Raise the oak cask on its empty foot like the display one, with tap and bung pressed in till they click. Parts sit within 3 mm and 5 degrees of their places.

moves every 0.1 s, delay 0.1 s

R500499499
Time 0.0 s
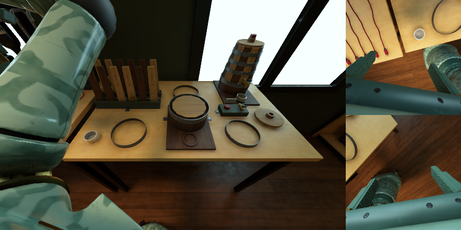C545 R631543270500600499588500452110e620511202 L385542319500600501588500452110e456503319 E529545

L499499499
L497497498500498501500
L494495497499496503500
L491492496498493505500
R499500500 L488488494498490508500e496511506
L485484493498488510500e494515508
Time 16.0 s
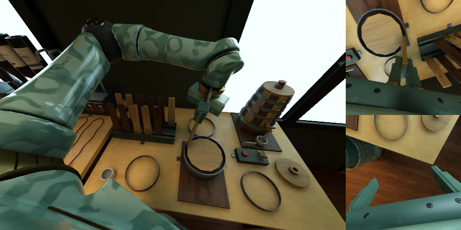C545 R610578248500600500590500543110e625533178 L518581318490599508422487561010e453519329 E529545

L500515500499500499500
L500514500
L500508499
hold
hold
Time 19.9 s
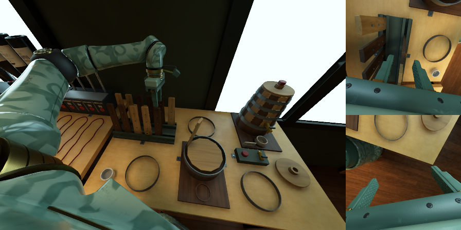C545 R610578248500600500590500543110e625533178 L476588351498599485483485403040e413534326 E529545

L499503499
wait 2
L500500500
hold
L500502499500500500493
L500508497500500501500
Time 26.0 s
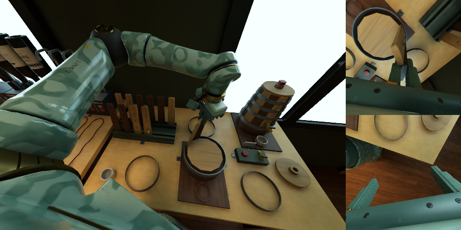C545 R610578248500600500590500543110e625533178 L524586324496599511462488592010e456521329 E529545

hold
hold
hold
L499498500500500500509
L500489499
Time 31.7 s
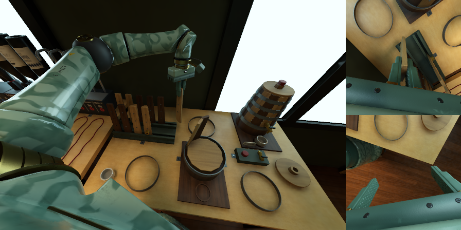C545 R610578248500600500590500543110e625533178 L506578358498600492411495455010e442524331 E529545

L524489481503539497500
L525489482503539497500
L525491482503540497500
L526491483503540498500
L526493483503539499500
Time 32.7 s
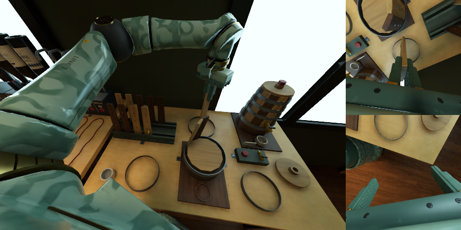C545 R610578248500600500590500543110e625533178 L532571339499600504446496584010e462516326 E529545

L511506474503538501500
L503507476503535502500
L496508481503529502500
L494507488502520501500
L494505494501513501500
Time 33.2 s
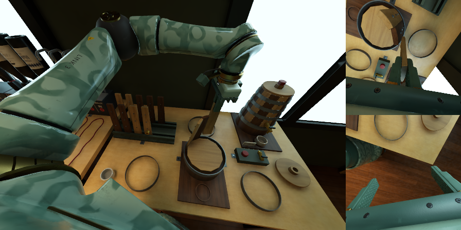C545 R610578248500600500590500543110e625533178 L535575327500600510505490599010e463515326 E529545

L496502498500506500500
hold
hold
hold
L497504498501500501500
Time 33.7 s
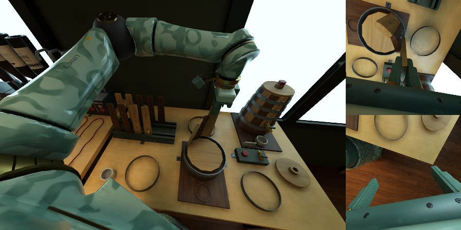C545 R610578248500600500590500543110e625533178 L534576326501600510513490599010e462515326 E529545

L495508497
L496510497501500500500
L498510499
L499512499
L499514498
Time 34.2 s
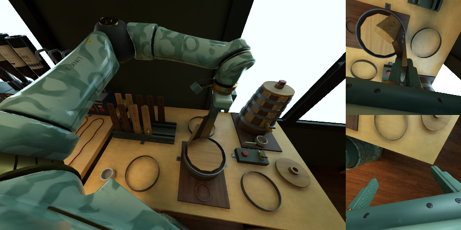C545 R610578248500600500590500543110e625533178 L533581326500599511513489599010e461518327 E529545

L499513498
L499510498
L499506499498501500500
hold
hold
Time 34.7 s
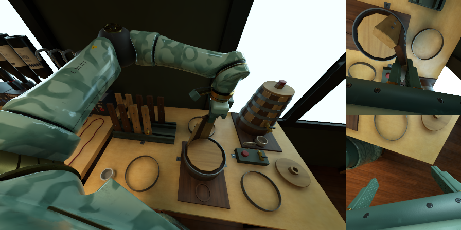C545 R610578248500600500590500543110e625533178 L533586325501599511514489598010e461520327 E529545

hold
L500499498499500500530
hold
hold
L499500500
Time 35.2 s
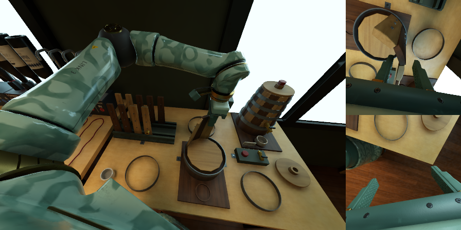C545 R610578248500600500590500543110e625533178 L533586325501599511514489598040e461520327 E529545

L497499501500497500500
L494497503500492500500
L492494506500488500500
L491494507500486501500
L492493506500487501500
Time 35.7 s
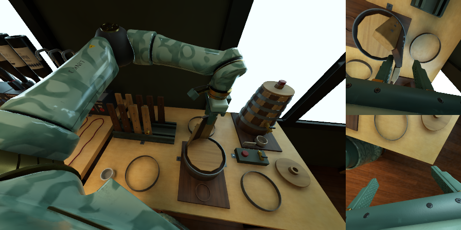C545 R610578248500600500590500543110e625533178 L529584328498599511496489599040e459520328 E529545

L493492504500489500500
L495489502500493500500
L498485500500497500500
L494481504
L484479513499501500500
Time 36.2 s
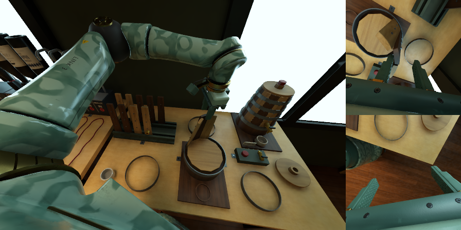C545 R610578248500600500590500543110e624533178 L526577329498599510488490599041e456516327 E529545

L472483525497503500500
L460492538493506501500
L456501542491508501500
L457505541490509500500
L457507541490509500500
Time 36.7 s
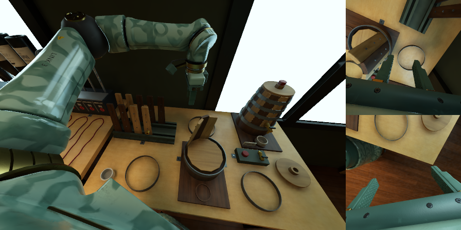C545 R610578248500600500590500543110e625533178 L508575347498600498498502600040e440516328 E529545

L457509542491509500500
L457512542492508500500
L458516540493507499500
L461518536496505500500
L466520530
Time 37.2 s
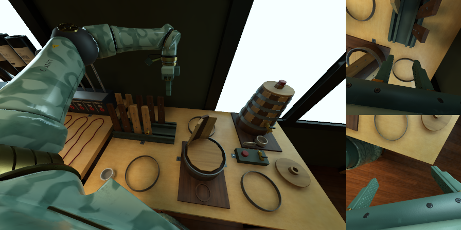C545 R610578248500600500590500543110e625533177 L484583369498599483511517598040e433521329 E529545

L475519520
L485516510
L493511504500500500500
hold
L500500500
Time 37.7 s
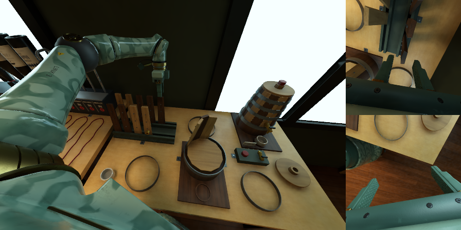C545 R610578248500600500590500543110e625533178 L479589373498598483512517598040e431526330 E529545

hold
hold
L499507498501501500493
L499515497502501500485
L498522496
L498523496500500500497
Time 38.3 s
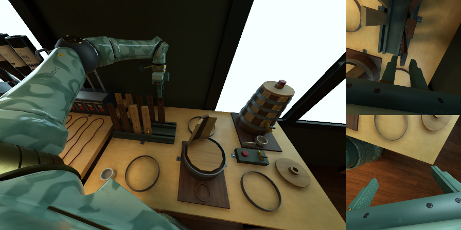C545 R610578248500600500590500543110e625533178 L478593373497599485513516598025e430528330 E529545

L499519497
L500512498
L500506499
L500502499501500500478
hold
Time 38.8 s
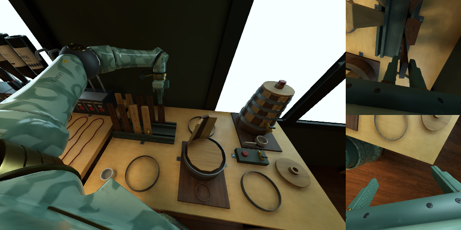C545 R610578248500600500590500543110e625533178 L478600371497599484513516598010e429531330 E529545

hold
hold
L500497500
L500488501
L502476500501498500500
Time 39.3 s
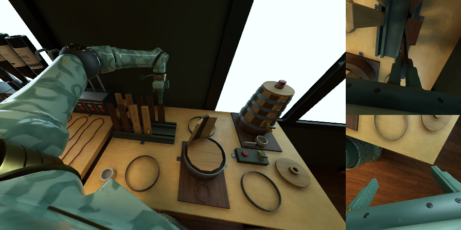C545 R610578248500600500590500543110e625533178 L478600371497599484513516598010e429530330 E529545

L511467494502488501500
L521463486503476503500
L532466479504466504500
L539472475504461504500
L543478474503459503500
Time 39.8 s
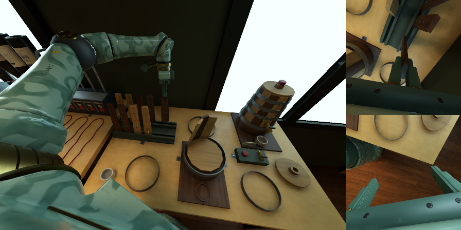C545 R610578248500600500590500543110e625533178 L488584366498599489475511596010e432522329 E529545

L544480475503459502500
L544482476503459502500
L546482477503458502500
L547484478503458501500
L547486478503458500500
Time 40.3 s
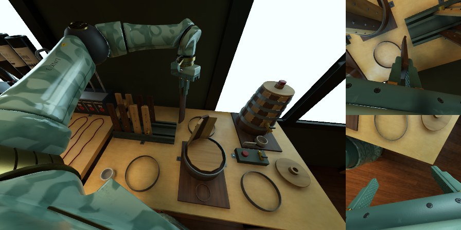C545 R610578248500600500590500543110e625533178 L512574353500600495416503554010e447519329 E529545

L547488477502459500500
L547490475502458499500
L545493473502459499500
L543496469502459498500
L536501464502459498500
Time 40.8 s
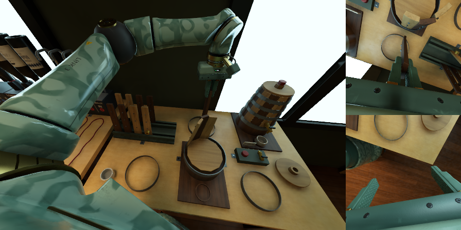C545 R610578248500600500590500543110e625533178 L537569341502600501402503482010e466518325 E529545

L526506460502460498500
L511511462501463497500
L498514469501468497500
L490514483500478498500
L490510493500486499500
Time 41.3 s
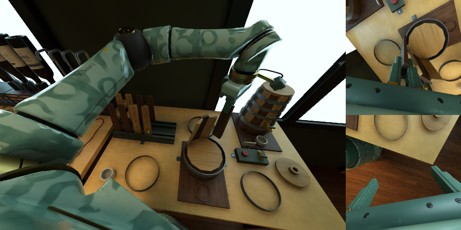C545 R610578248500600500590500543110e625533178 L545574323505600508432509427010e470523325 E529545

L493506498500493499500
hold
hold
hold
L498504500
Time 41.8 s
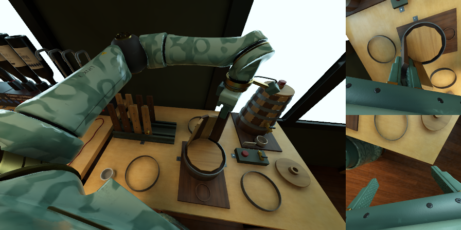C545 R610578248500600500590500543110e625533178 L542576322505600508439510422010e468524326 E529545

L496509500500499499500
L496511500
L498510500501500500500
L499511499
L498514498
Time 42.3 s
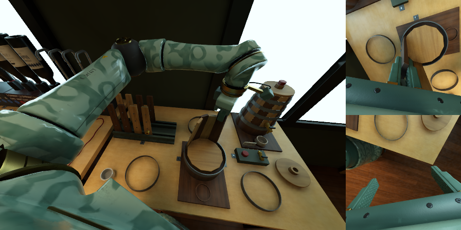C545 R610578248500600500590500543110e625533178 L541581322506599509439511421010e467527327 E529545

L498514499
L498510499
L499505499498500501500
hold
hold
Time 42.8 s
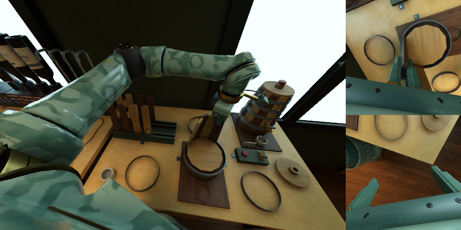C545 R610578248500600500590500543110e625533178 L541586322506599509439511421010e466530328 E529545

hold
L499501499499500501530
hold
hold
hold
L499499500500499500500
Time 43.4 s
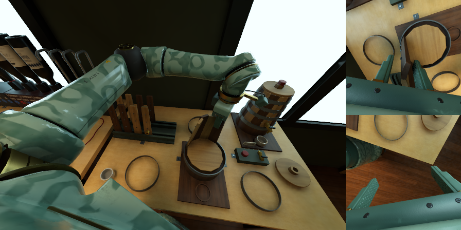C545 R610578248500600500590500543110e625533178 L541586322505599509439510421040e466530328 E529545

L498497503500495500500
L497495507500490500500
L496494510500486500500
L495493510500486500500
L495492508500488500500
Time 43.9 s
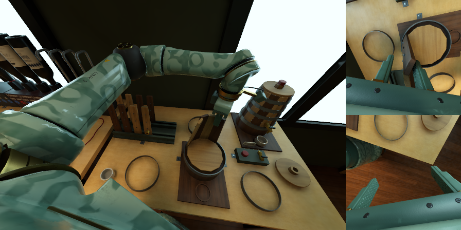C545 R610578248500600500590500543110e625533178 L539584326504599509454510412040e465529328 E529545

L497490506500491500500
L498486502500495500500
L497480499500500500500
L490472501499512501500
L480468506499524502500
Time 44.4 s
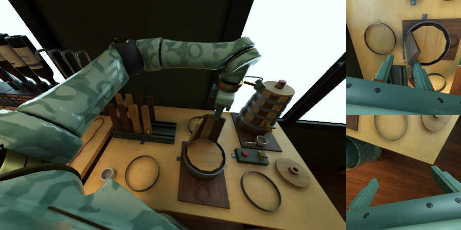C545 R610578248500600500590500543110e625533178 L538577327503600509459510409040e463524328 E529545

L467474511498533503500
L458483516498538504500
L453491517498540503500
L450496517498541503500
L450500516497541502500
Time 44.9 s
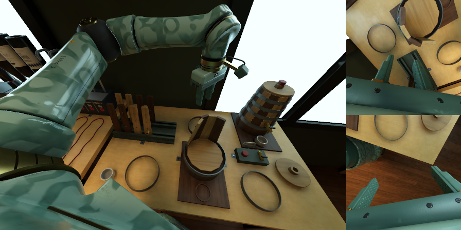C545 R610578248500600500590500543110e625533178 L518567334502600504413504451040e443517329 E529545

L450502516497541502500
L450504516498541501500
L451506515498541501500
L451509515497541501500
L451510515497540500500
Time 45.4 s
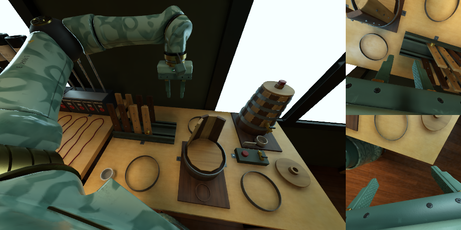C545 R610578248500600500590500543110e625533178 L490570343500600497405501530040e420518326 E529545

L451512515497540499500
L452513514497540498500
L452515513497541498500
L453517513497541498500
L454519513497541497500
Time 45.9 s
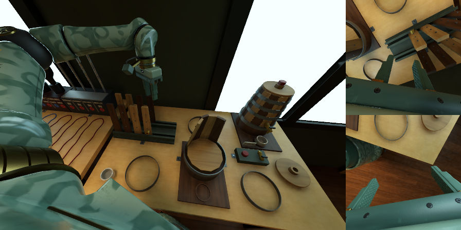C545 R610578248500600500590500543110e625533178 L467576349499600491443507582040e403522319 E529545

L455521512496540497500
L461520510497535497500
L468519508497530497500
L479515504498522498500
L488511502499514498500
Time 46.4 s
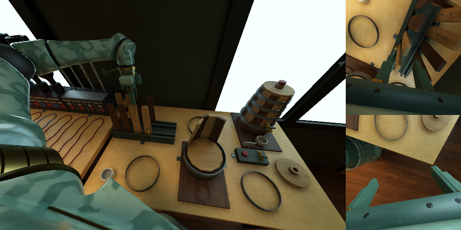C545 R610578248500600500590500543110e625533178 L447587354498599485503515599040e394527314 E529545

L495505501500507499500
hold
hold
hold
L501508497500500500493
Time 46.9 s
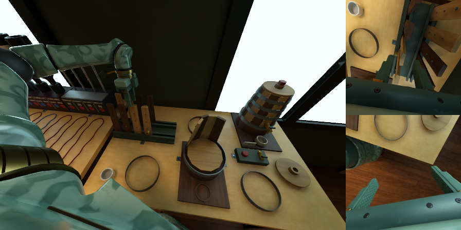C545 R610578248500600500590500543110e625533178 L445589355498599485512515598039e394528314 E529545

L502516495499501501485
L501522495
L500523495500501500497
L500520496
L499513497
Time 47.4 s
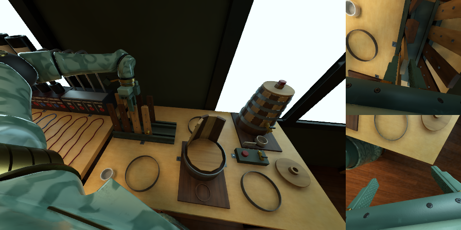C545 R610578248500600500590500543110e625533178 L445599353497599484514516598022e394531314 E529545

L500506499
L500502500500500500478
hold
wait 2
L500498500
L500488500
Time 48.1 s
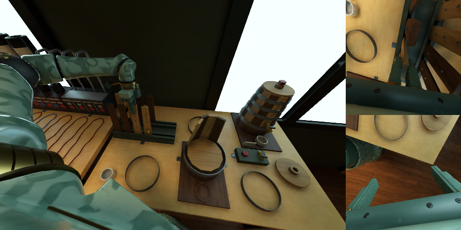C545 R610578248500600500590500543110e625533178 L445601352497599484513517598010e394532315 E529545

L501476498
L506465487
L512461474500499500500e495488493
L522467461500496501500e496489495
L530476453500492501500e501491499
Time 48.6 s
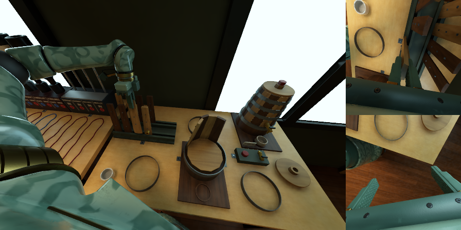C545 R610578248500600500590500543110e625533178 L451585343497599485511515598010e392527312 E529545

L538483451501481502500
L543486453502471502500
L547489456503465502500
L550491460503464502500
L554492463502463501500
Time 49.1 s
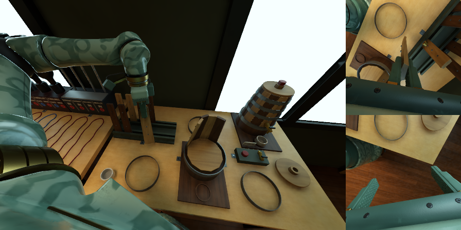C545 R610578248500600500590500543110e625533178 L476578318499600490456508589010e402522318 E529545

L556493467502463500500
L558494471502463500500e558488520
L560495473501463500500
L562495478501463499500
L564496483501462499500
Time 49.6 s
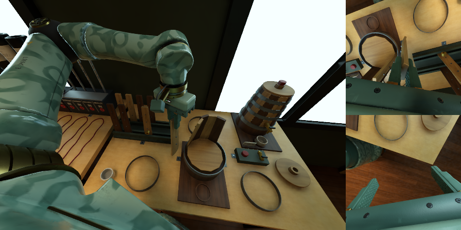C545 R610578248500600500590500543110e625533178 L503575307503600495413505549010e432517328 E529545

L565497489501463499500
L566498494501463498500
L565499501501463497500
L563500508501463497500
L553501517501468497500
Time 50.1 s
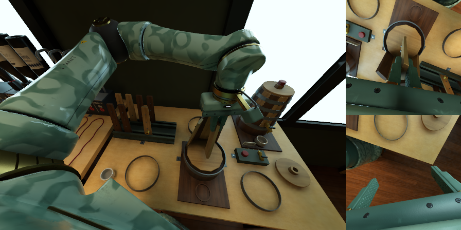C545 R610578248500600500590500543110e625533178 L536574306506600501401506485010e464518326 E529545

L541503521500475497500
L525505521500484498500
L512505517
L503503509501498499500
hold
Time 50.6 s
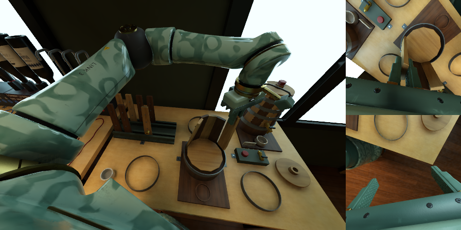C545 R610578248500600500590500543110e625533178 L548576315508600504408509462010e472520324 E529545

L500500500
hold
L500501500
L498504501
L496508501500500499500
